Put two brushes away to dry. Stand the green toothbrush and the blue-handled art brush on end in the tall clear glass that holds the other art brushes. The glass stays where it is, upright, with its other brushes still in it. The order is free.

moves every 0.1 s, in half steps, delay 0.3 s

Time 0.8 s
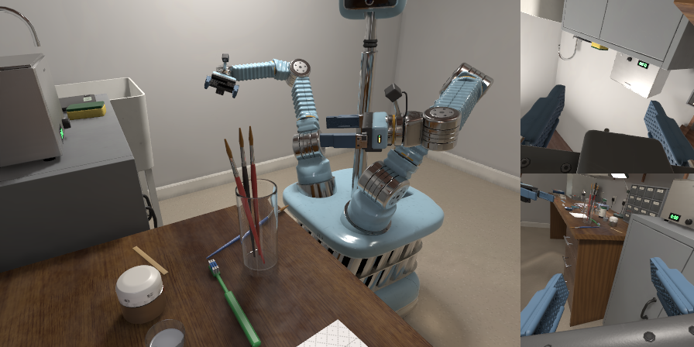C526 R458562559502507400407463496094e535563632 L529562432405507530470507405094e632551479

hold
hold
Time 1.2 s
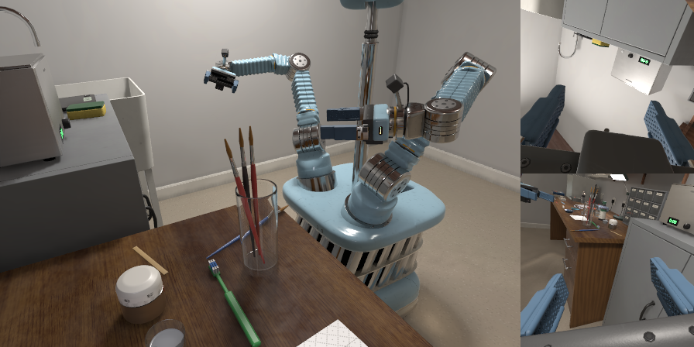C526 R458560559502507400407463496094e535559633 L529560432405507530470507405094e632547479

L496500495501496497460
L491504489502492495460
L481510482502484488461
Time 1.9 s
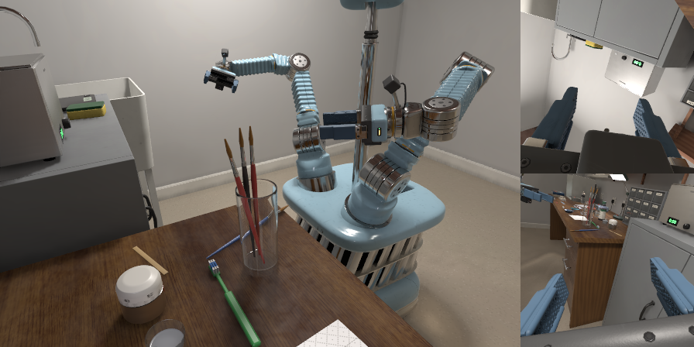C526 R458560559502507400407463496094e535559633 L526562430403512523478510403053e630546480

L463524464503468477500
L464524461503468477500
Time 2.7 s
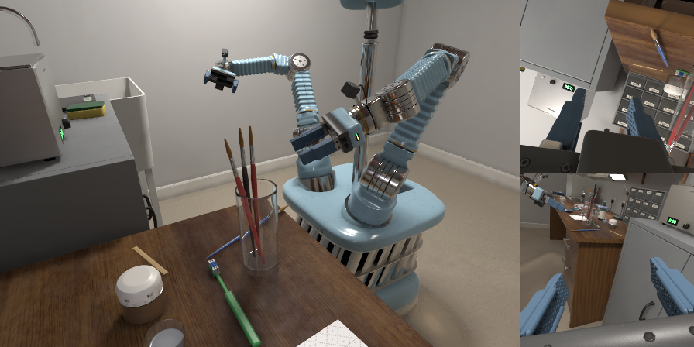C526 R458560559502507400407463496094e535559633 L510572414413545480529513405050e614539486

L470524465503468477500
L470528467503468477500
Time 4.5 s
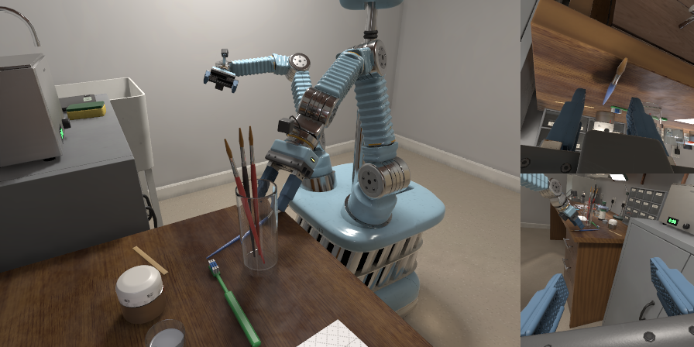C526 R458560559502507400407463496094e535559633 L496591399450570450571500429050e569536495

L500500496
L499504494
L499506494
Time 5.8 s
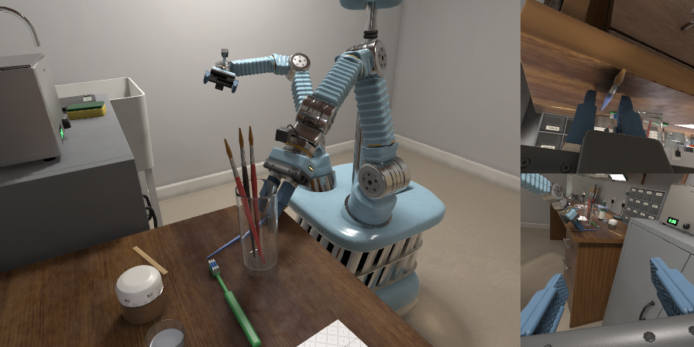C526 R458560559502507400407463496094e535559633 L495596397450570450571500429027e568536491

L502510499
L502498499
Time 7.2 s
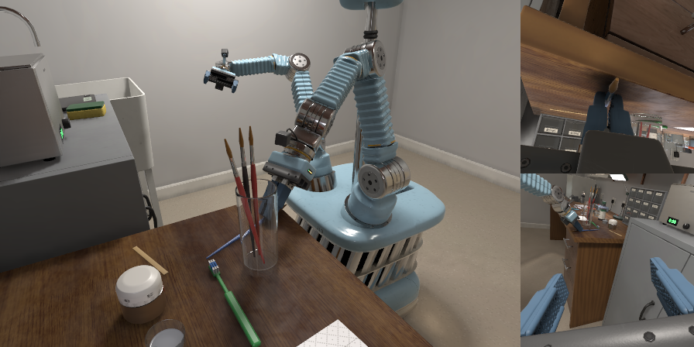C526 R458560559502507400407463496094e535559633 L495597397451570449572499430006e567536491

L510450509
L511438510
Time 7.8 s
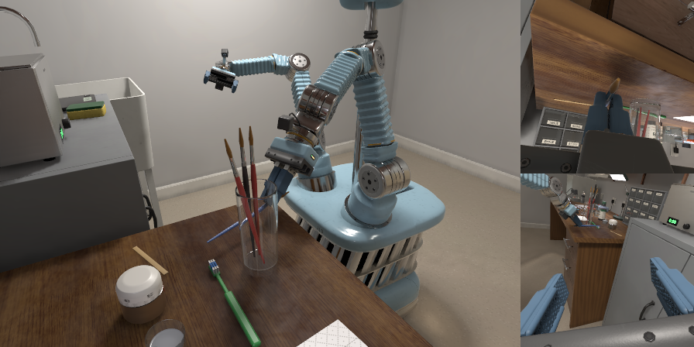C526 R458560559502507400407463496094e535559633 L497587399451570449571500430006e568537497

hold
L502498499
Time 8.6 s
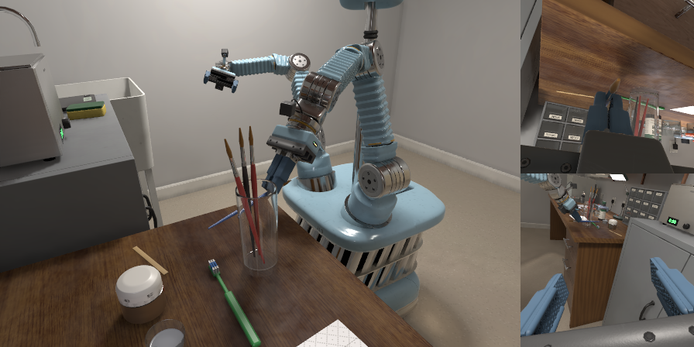C526 R458560559502507400407463496094e535559633 L497583400450571449571499429006e569537497

L513474490480520480500
L513472490478522479500
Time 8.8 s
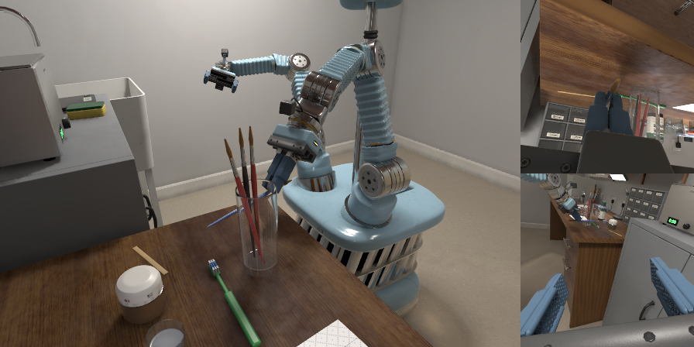C526 R458560559502507400407463496094e535559633 L498582399451570448569495428006e569537497

L513472490476522480500
L512472488475522478500
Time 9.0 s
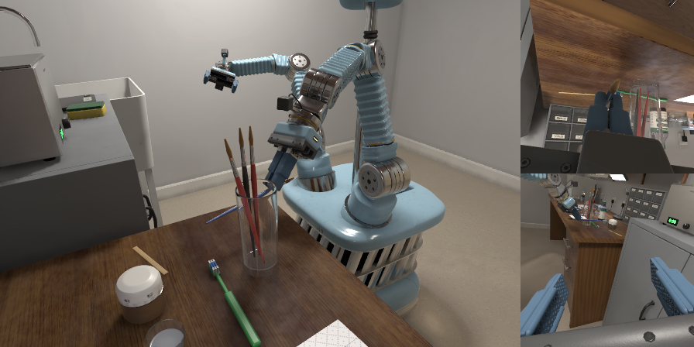C526 R458560559502507400407463496094e535559633 L499580398452570447562484423006e570537497

L512470488475522478500
L512470488475522478500
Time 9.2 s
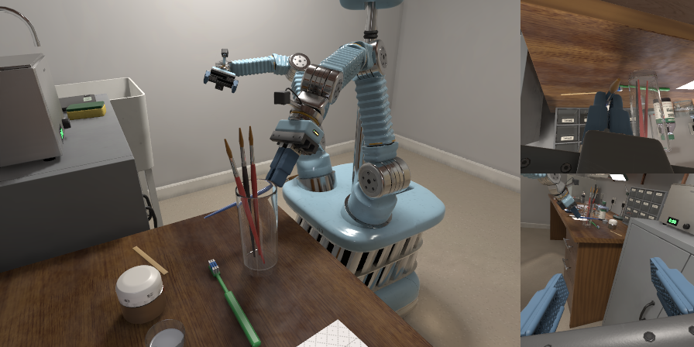C526 R458560559502507400407463496094e535559633 L500577398453569446556476421006e571536497

L513470490478522479500
L513470490478522479500
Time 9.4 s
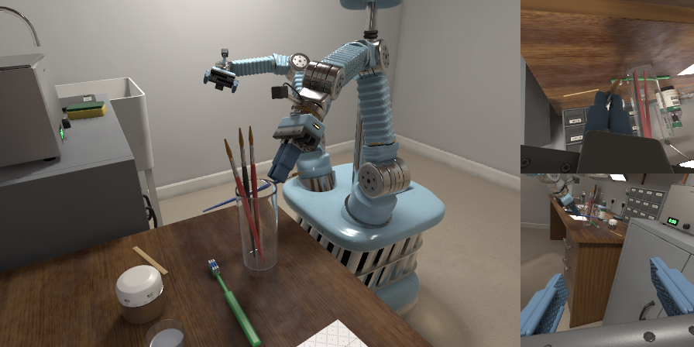C526 R458560559502507400407463496094e535559633 L501575396454568443547465419006e572536496

L513470490476522480500
L512470488476522480500
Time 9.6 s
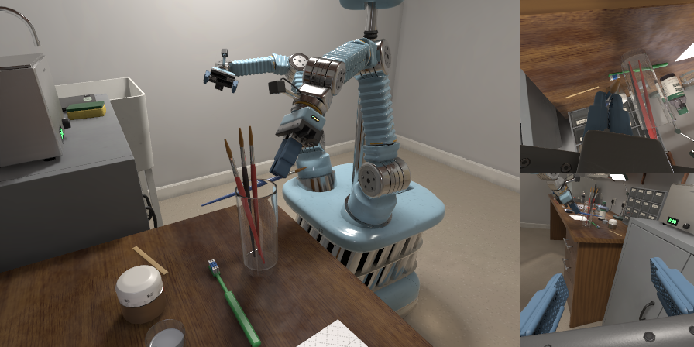C526 R458560559502507400407463496094e535559633 L502571395454566440535452420006e574536496

L512470488477522477500
L513470490477522477500
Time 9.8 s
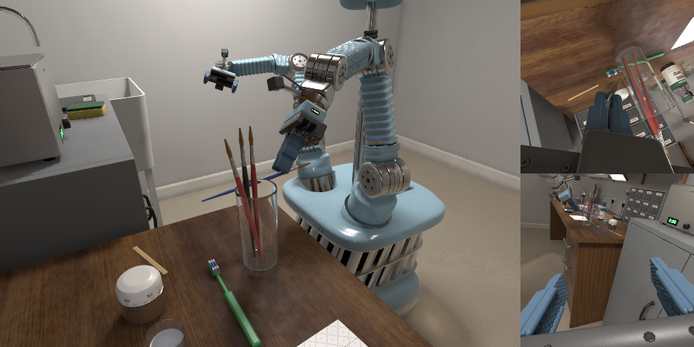C526 R458560559502507400407463496094e535559633 L503568394454564438525443422006e576535496

L513470490475522478500
L513470490476522480500
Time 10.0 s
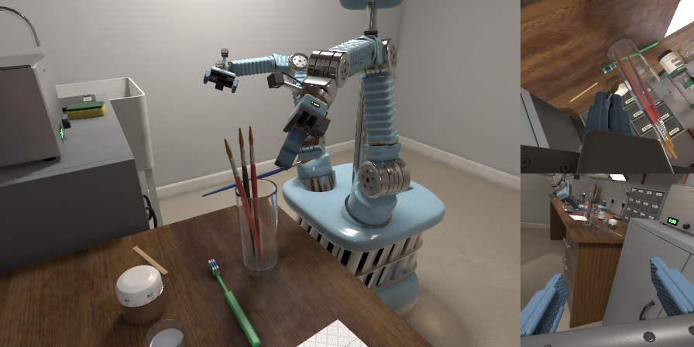C526 R458560559502507400407463496094e535559633 L504566393454563437517437424006e577535495

L510470489478522479500
L513470490478522479500
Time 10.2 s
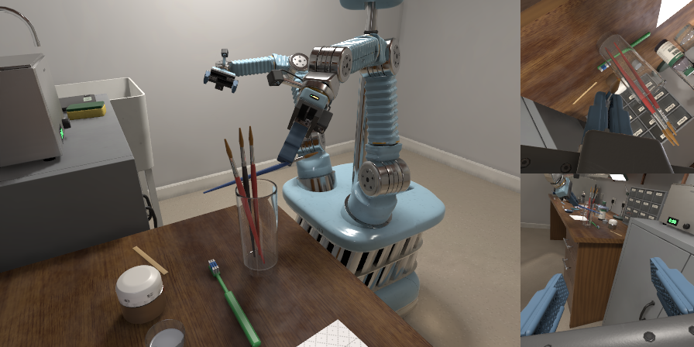C526 R458560559502507400407463496094e535559633 L505563392454561436505430429006e579535494

L511470491476522480500
L511468491475524478500
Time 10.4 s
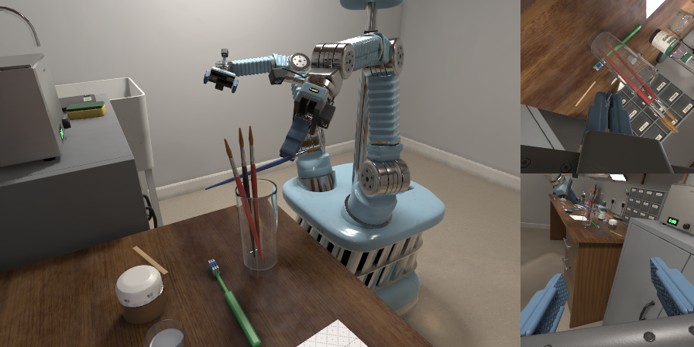C526 R458560559502507400407463496094e535559633 L506560391454559434495424435006e582535493

L510470489475524478500
L513470490478522479500
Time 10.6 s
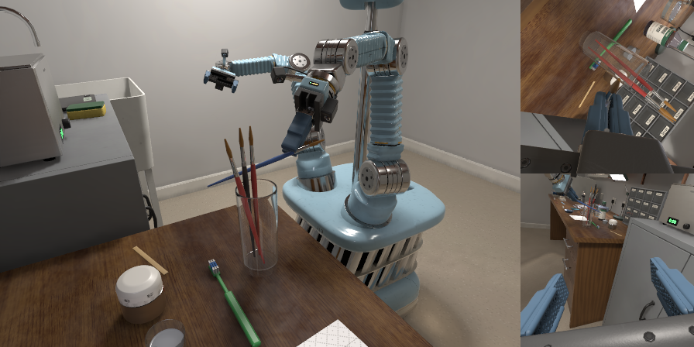C526 R458560559502507400407463496094e535559633 L507558390453558433484420443006e584534492

L513470490478522479500
L511470491475522478500
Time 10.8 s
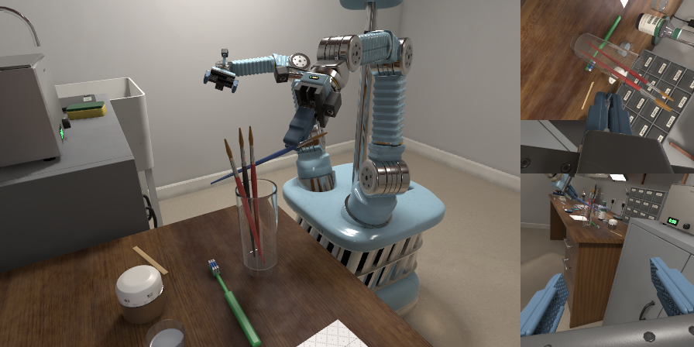C526 R458560559502507400407463496094e535559633 L508555389452555432472417452006e587534490

L511470491475522478500
L511470491478522479500
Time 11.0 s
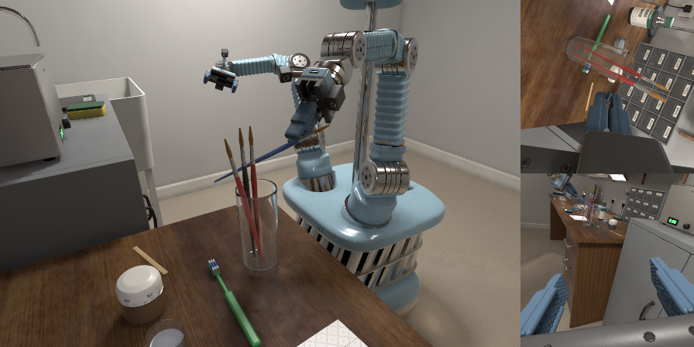C526 R458560559502507400407463496094e535559633 L509552388450553432463416461006e589534489

L511468491478522479500
L511470491476522480500
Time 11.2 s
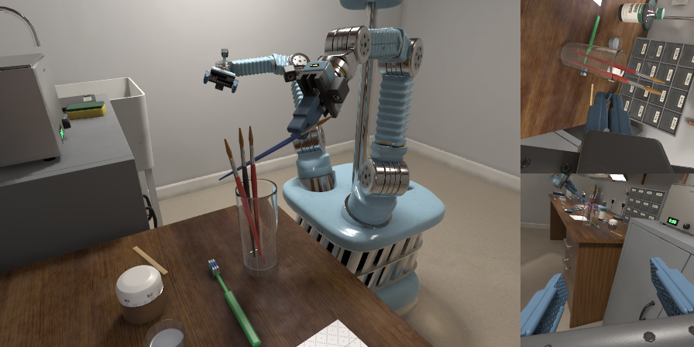C526 R458560559502507400407463496094e535559633 L510548387448551431451416475006e591534487

L511470491475522478500
L511470491475522478500
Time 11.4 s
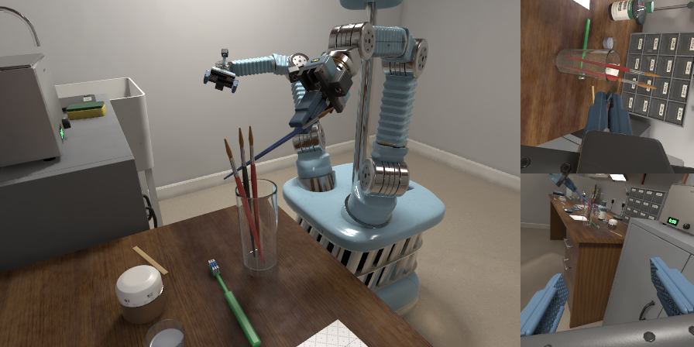C526 R458560559502507400407463496094e535559633 L511545386447549431443419486006e594534485

L511470491477522477500
L511470491478522479500
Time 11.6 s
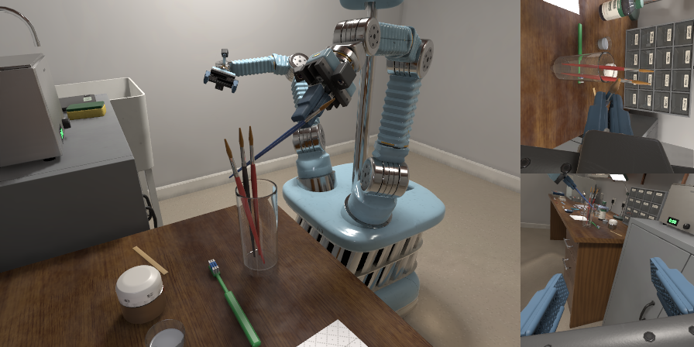C526 R458560559502507400407463496094e535559633 L512543386445548431438421495006e596534483

L511470491476522480500
L511472491476522480500
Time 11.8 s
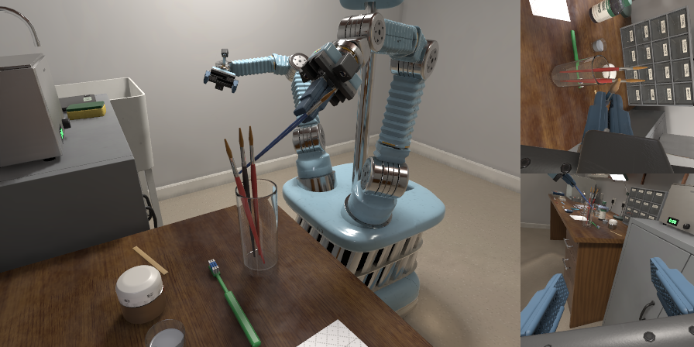C526 R458560559502507400407463496094e535559633 L513540385443546432431428509006e598535481

L511470491475522478500
L511470491477522477500
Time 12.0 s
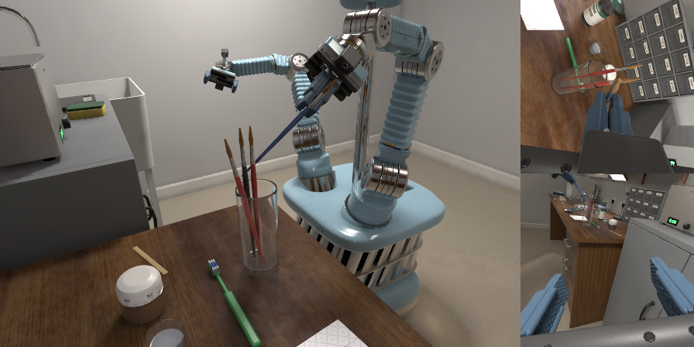C526 R458560559502507400407463496094e535559633 L514537384441545433427435521006e600535479

L509470492478522479500
L510470493476524480500
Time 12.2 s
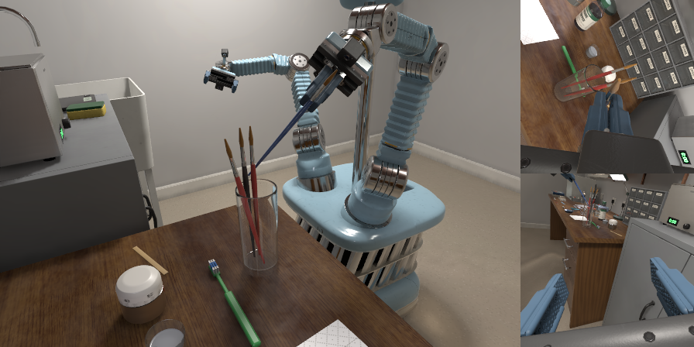C526 R458560559502507400407463496094e535559633 L515535383440544433425441529006e602535477

L510470493475524478500
L512472493477522477500
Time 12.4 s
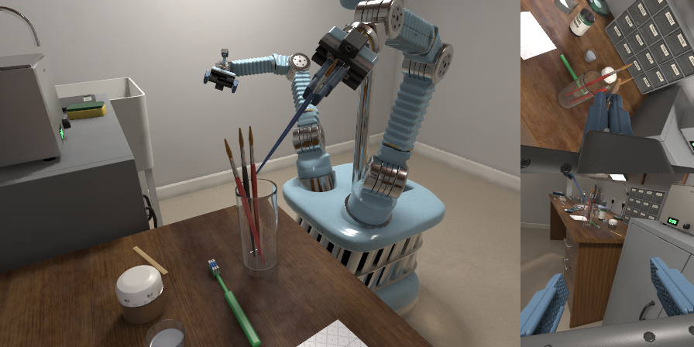C526 R458560559502507400407463496094e535559633 L516531382437543435423452542006e603536474

L511472491478522479500
L512470493476522480500
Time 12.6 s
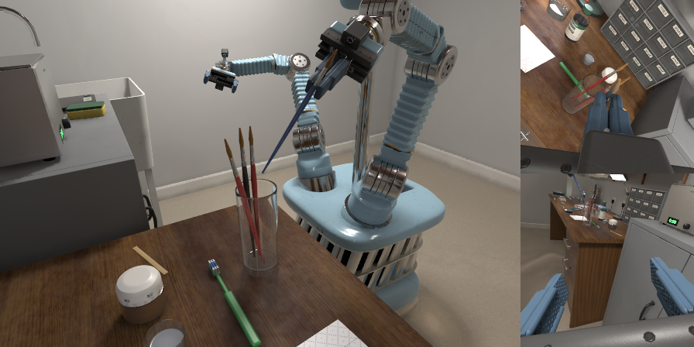C526 R458560559502507400407463496094e535559633 L517528381435542437424462553006e604536472

L510474493479520481500
L508476494482518484500
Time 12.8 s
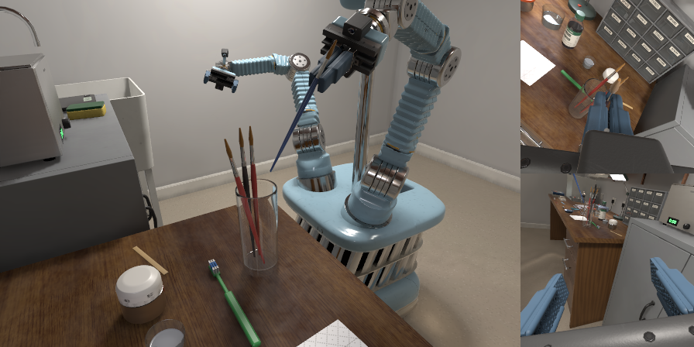C526 R458560559502507400407463496094e535559633 L517526381434542438425470559006e604537470

L507482495486512489500
L505488496490508491500
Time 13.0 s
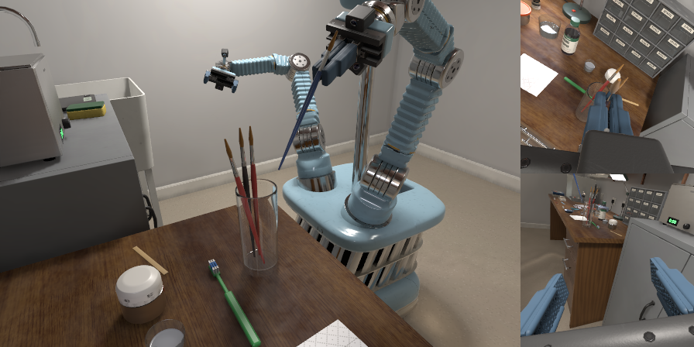C526 R458560559502507400407463496094e535559633 L518523380432542440429483569006e605537468

hold
hold
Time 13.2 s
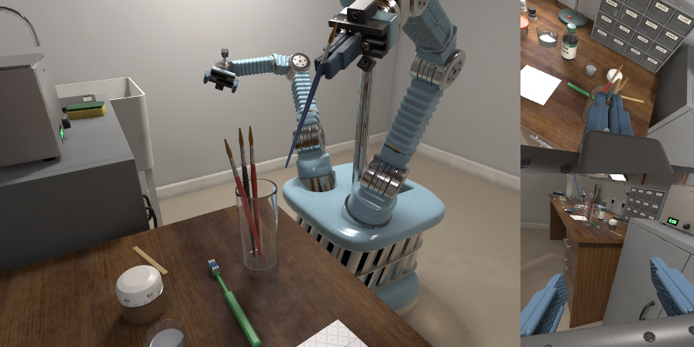C526 R458560559502507400407463496094e535559633 L519522379431542441432489572006e604537466

hold
L495498493
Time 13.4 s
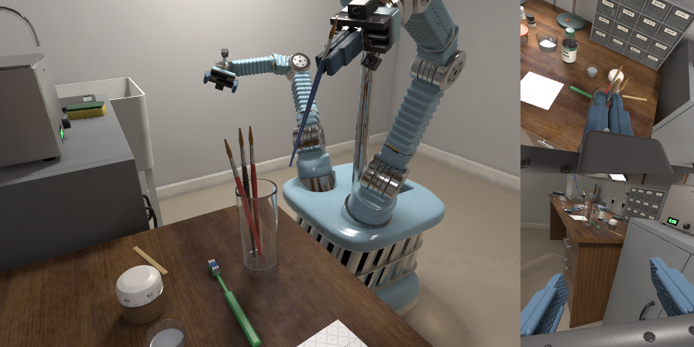C526 R458560559502507400407463496094e535559633 L519521379431542442433493574006e604537465

L487498486
L471500473
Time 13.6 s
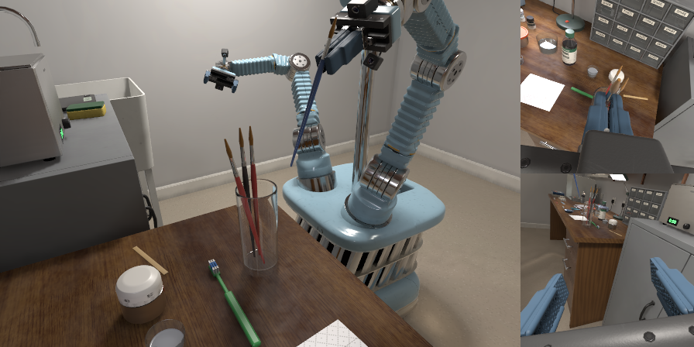C526 R458560559502507400407463496094e535559633 L519521379431542442433493574006e604537465

L460502463
L454508459
